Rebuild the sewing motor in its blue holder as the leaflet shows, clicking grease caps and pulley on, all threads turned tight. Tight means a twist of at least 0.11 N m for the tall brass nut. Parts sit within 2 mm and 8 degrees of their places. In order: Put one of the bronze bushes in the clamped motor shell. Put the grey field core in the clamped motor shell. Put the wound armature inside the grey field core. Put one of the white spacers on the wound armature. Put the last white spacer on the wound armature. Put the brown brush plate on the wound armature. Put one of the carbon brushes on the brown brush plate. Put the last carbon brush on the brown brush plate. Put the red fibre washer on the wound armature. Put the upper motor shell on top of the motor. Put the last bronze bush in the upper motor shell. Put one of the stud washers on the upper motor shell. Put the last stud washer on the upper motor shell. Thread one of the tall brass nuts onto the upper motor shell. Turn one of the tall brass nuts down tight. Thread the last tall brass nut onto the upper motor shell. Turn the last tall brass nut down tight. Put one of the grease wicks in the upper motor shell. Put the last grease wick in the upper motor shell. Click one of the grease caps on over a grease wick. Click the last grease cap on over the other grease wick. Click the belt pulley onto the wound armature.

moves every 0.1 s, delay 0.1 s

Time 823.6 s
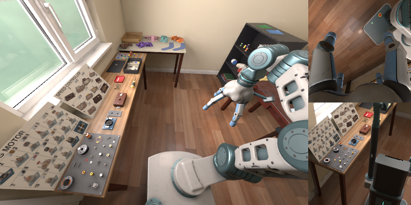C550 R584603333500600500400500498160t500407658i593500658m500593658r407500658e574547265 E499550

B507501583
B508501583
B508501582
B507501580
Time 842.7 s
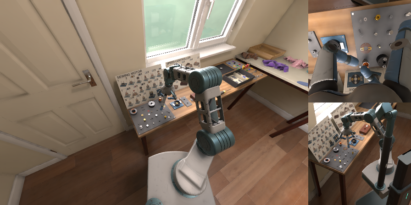C550 R521660397500600500408500540013t500484628i624500638m500516628r376500638e546563337 E499550

Rt500458530i481500514m500546531r519500514
Rt500434523i474500516m500564525r526500516
Rt500443508i477500512m500559510r523500512
Ri486500507m500535500r514500507
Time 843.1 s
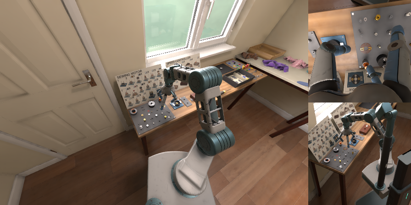C550 R521660397500600500408500540095t500441659i607500651m500555659r392500651e546563337 E499550

Rt500487498i494500503m500518497
Rt500496499
hold
R498496500t500512500i488500500m500489500r512500500
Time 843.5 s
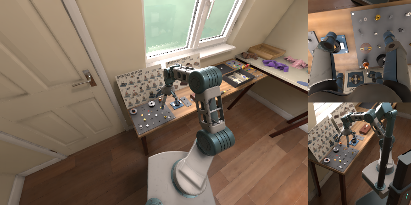C550 R521660397500600500408500540160t500406658i594500657m500592658r406500657e546563337 E499550

R494489499r512500500
R484486496500499500500t500511499i489500499m500490499r511500499
R472487493500498500500t500510499i490500499m500491499r510500499
R461491490t500511500i489500500m500490500r511500500
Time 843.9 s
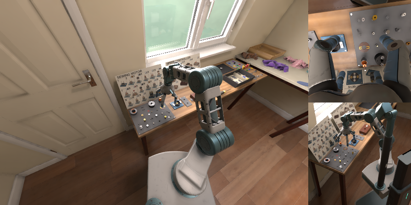C550 R518657396500600500408500540144t500419658i582500658m500582658r418500658e544562336 E499550

R455495489500498500500t500513500i488500500m500489500r512500500
R452497488500497500500t500513500i488500500m500489500r512500500
R452499488t500512500i488500500m500489500r512500500e476505500
R452500488500498500500t500512500i488500500m500489500r512500500e475507501
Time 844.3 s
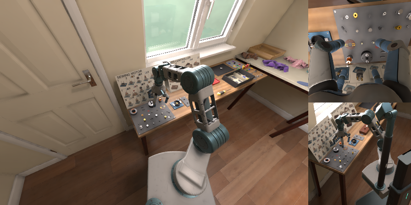C550 R500654391500600500407500537116t500434657i569500657m500570658r431500658e535562335 E499550

R452501487500498500500t500512500i488500500m500489500r512500500
R451501487500497500500t500512500i488500500m500489500r512500500
R452503488t500505500i488500500m500488500r512500500
R454505489500498500500t500505500i494500500m500488500r506500500
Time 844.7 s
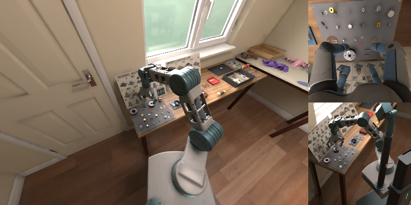C550 R479654386500600500406500534088t500450657i554500658m500557658r446500658e524564335 E499550

R455508489500498501500t500504500i495500500m500495500r505500500
R459511489500498501500t500501500i499500500r501500500
R466513491t500506499i489500498m500490498r511500498
R474515493500498500500t500501500i497500500m500497500r503500500
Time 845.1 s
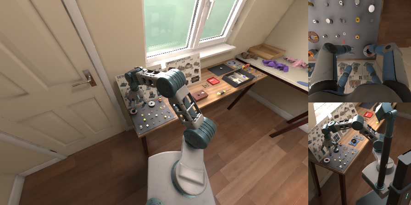C550 R458658380500600500405500531074t500454657i547500658m500547658r453500658e508569336 E499550

R482517496t500506499i491500498m500490498r509500498
R490516498t500498500i502500500m500502500r498500500
R496513499
R498508499i504500501r496500501
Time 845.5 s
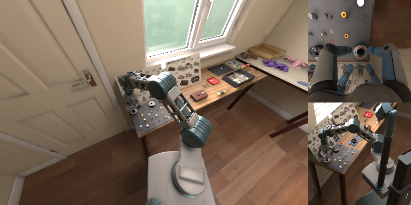C550 R452665379501600499405501530065t500458657i541500656m500541657r459500657e503573337 E499550

hold
hold
hold
hold
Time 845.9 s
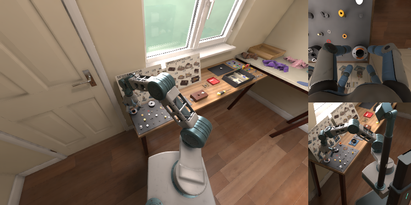C550 R451666379500600500404500530069t500456657i544500657m500544657r456500657e503573337 E499550

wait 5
R500510500
R499519499500499500500e498510502
R499524499
R500523500
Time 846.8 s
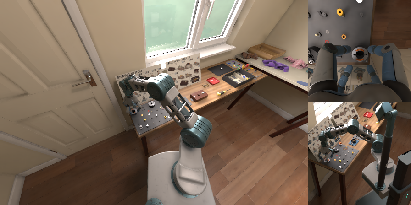C550 R451672378501600499404501529069t500456657i544500657m500544657r456500657e502576338 E499550

R500519500
R500513500
R500506500
hold
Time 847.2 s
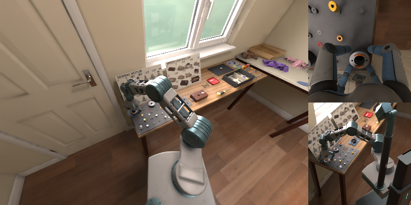C550 R451678378501600499404501529069t500456657i544500657m500544657r456500657e500579339 E499550

R500500500
hold
Rt500504500i495500500m500496500r505500500
hold
Rt500504500i495500500m500496500r505500500
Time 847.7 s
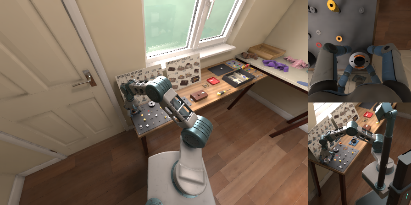C550 R451679378500600500404500529066t500458657i542500657m500542657r458500657e500579340 E499550

Rt500504500i495500500m500496500r505500500
Rt500504500i496500500m500496500r505500500
Rt500504500i496500500m500496500r505500500
Rt500504500i496500500m500496500r499500500
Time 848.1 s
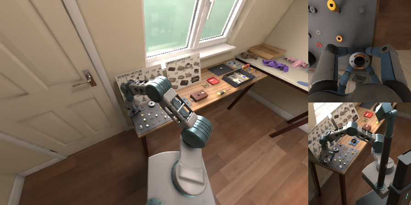C550 R451679378500600500404500529055t500463657i537500657m500537657r463500658e500579339 E499550

Rt500504500i501500500m500500501r499500500
R500500500t500502499i495500498m500495499r507500498
Rt500507497i486500495m500486495r516500495
Rt500513495i477500491m500477491r524500491
Rt500514495i477500491m500477491r523500491
R500498500r523500491
R500491500
R500484500
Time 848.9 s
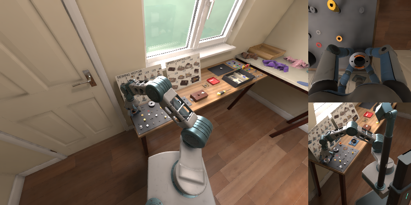C550 R451678378500600500404501529050t500466656i534500657m500535657r465500657e501579339 E499550

R500483500
R500486500
R500492500
hold
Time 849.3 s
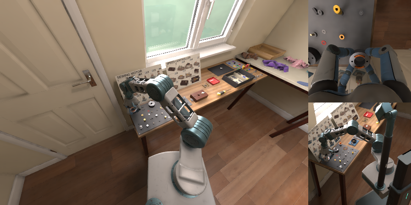C550 R451673378500600500404500529050t500466656i534500657m500535657r465500657e502576338 E499550

R501499500
hold
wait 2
R503487501
R509475502
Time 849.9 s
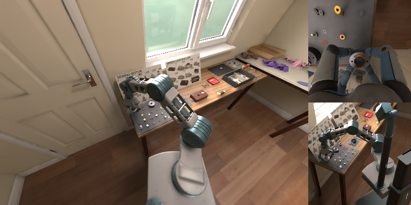C550 R451672378500600499404501529050t500466656i534500657m500535657r465500657e502575338 E499550

R525467506
R540468510
R551473513
R557480514500500500500
